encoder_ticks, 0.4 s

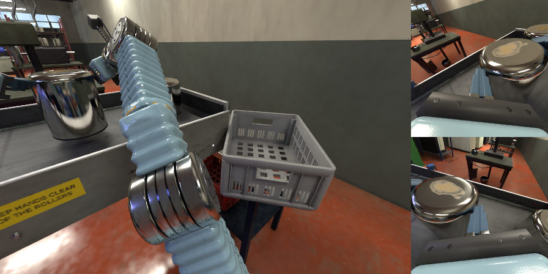R joints 118 -39 82 52 60 60 128, 647 -158 1085, 89 22 -39, 35 -89 29, 0. L joints -15 31 32 43 -34 49 155, 668 16 1085, 82 -49 -31, -58 -72 -38, 0. Torso joints 241. Head -40 29. Camera 43 -59 1172, 67 -57 -48, -65 -76 0
3390,1608,2984,2640,2726,2734,3509,0,1880,2395,2416,2539,1665,2602,3811,0,241,1591,2373

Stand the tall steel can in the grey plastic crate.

3320,1649,2931,2675,2697,2752,3490,0,1838,2372,2411,2555,1658,2619,3838,0,242,1591,2372
